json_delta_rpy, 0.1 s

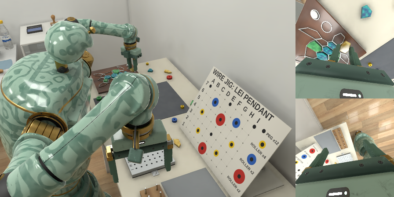R 419 -399 314, 0 1 -100, -97 -26 -1, 110. L 303 574 59, 2 -1 -100, 80 -59 2, 29. Base. Camera 473 -843 812, -6 83 -56, 100 3 -5

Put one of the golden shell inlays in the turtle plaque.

{"left": {"position": {"x": -3.6, "y": 5.6, "z": -2.5}, "rotation": {"roll": 0.0, "pitch": 0.1, "yaw": -3.8}, "grip": 0.19}}
